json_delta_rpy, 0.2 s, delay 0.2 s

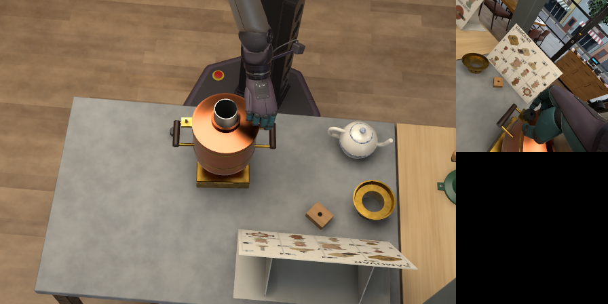R 442 186 1065, 0 -1 -100, 81 59 -1, 18, tips 15 24 124, 15 70 126, 7 43 74, -10 40 66, -21 39 59. Base. Camera 1236 417 2571, -40 -16 -90, -44 90 3

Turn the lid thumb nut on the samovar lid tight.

{"arm": {"position": {"x": 0.5, "y": 1.1, "z": -0.8}, "grip": 0.12, "thumb": {"thumb_x": 0.0, "thumb_y": 3.8, "thumb_z": 0.0}, "index": {"index_x": 0.1, "index_y": -5.2, "index_z": 0.0}}}
